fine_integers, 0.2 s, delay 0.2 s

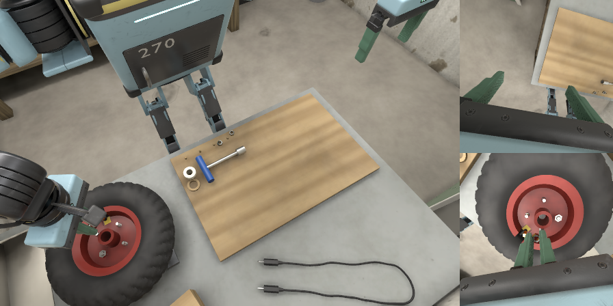R 424 -335 115, 0 2 -100, 87 -49 -1, 12. L 420 349 245, 0 0 -100, 0 -100 0, 110. Base. Camera 675 -144 620, -44 21 -87, 48 87 -3
42449,-33541,11550,-26908,-15823,-228,1204,41986,34913,24492,-31415,-20,6,11000,0,0,0

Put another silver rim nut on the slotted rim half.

42787,-34608,9069,-27083,-15769,-206,8,42009,34937,24483,-31415,-18,12,11000,4,0,1
